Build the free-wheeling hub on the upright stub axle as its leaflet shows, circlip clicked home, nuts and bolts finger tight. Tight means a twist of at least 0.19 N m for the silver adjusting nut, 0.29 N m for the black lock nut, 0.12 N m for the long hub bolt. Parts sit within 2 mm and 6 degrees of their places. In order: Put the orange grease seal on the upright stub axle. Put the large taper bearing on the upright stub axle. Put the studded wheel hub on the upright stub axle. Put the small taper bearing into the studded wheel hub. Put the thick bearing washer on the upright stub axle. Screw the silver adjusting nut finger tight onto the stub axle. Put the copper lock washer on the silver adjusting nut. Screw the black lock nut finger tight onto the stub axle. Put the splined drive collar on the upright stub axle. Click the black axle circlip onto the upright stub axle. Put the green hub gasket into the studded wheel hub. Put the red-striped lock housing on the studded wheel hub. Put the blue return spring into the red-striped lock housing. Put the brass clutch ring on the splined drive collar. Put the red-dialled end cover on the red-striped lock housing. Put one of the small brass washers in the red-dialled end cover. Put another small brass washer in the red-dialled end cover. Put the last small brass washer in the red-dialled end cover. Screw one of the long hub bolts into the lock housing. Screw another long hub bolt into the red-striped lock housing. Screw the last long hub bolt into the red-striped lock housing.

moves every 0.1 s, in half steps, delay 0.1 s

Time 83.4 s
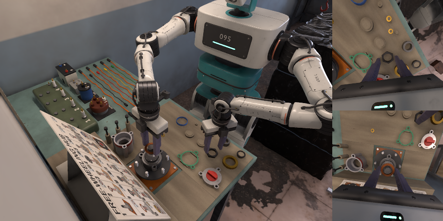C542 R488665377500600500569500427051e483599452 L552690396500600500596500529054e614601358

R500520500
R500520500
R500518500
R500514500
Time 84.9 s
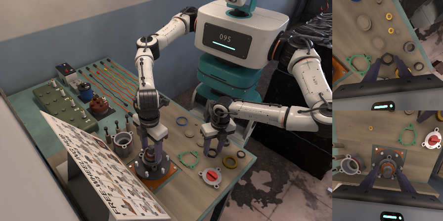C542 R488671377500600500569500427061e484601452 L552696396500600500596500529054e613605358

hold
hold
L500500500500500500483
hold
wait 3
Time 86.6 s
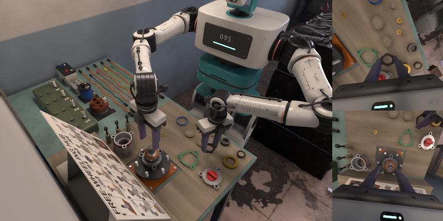C542 R483657382499600500569500428061e476595457 L543682393500600500588500547045e608598358

R440494578502498499524e432498574 L423440478500464500500
R439500580502496499500e440498578 L420444476498464501500
R439502580e448504577 L418446477498464501500
R439508580502498499500e455506579 L416448478498464501500
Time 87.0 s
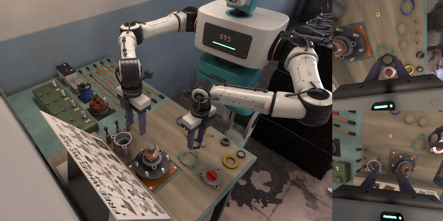C542 R470656400499600499570500429064e463595474 L526669388501600500572499569045e595593362

R439512580502498499500 L416452476499464503500
R442516577502498499500 L415454474499464503500
R444520572 L413458475498464501500
R454528558502498499500 L411462475498468501500
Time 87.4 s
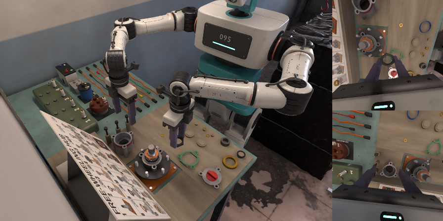C542 R457659416500600500571500430085e455597491 L508659383501600500551499586045e581590368

R466532543 L413468475499474503500e429482552
R481530525 L422480476499484503500
R491522511 L433492478
R497512503 L457508485
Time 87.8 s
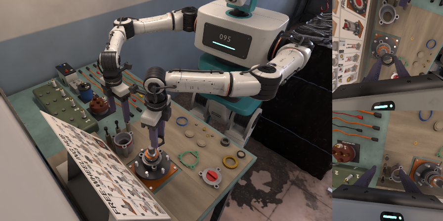C542 R452665423500600500572500431085e454600497 L491654378501600501539499592045e565588381

L478516491
L492512494
hold
hold
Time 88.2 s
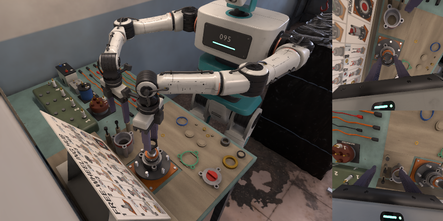C542 R451666423500600500572500431085e454600497 L488656377500600500539500592045e563589384

hold
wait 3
L500514500
L503530501
L503540501
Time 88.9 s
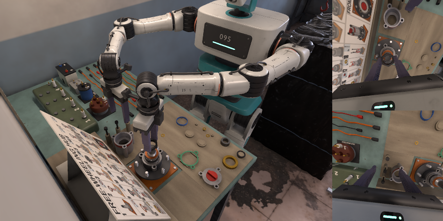C542 R451666423500600500572500431085e454600497 L488660377500600500539500592045e563591383

L500540500
L500532500
L500522500
L500518500
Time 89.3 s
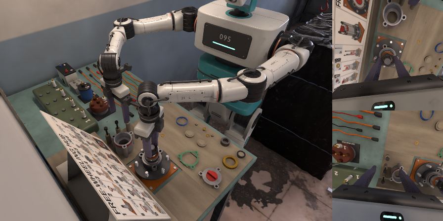C542 R451666423500600500572500431085e454600497 L488667377500600500539500592045e563595383

L500514500
L500508500
hold
hold
L500502500500544500500
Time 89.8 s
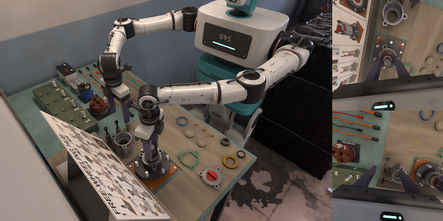C542 R451666423500600500572500431085e454600497 L488668377500600500539500592045e563596383

L500502500500590500500e502498499
L502502499500606500500
L502502499500608500500
L502502499500608500500
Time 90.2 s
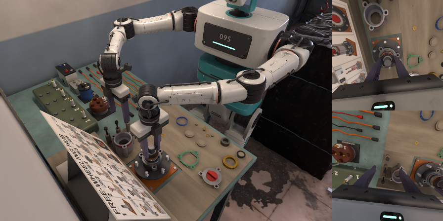C542 R451666423500600500572500431085e454600497 L488668377500600500586500551045e563596383

L502502499500606500500e499496498
Re500496500 L502502499500606500500
L502502499500608500500
L502502499500608500500
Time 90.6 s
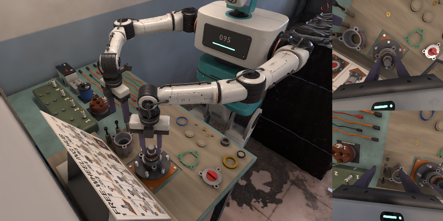C542 R451665423500600500572500431085e454599497 L488668377500600500596500474045e563595383

L502502499500606500500
L502502499500606500500
L502502499500608500500
L502502499500608500500
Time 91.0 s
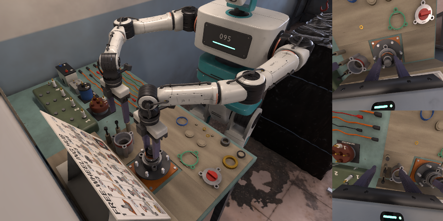C542 R451666423500600500572500431085e454600497 L488668377500600500548500412045e563597383

L504502499500608500500e503500497
L504502499500606500500
L503502497500606500500
L501502497500608500500e502498499
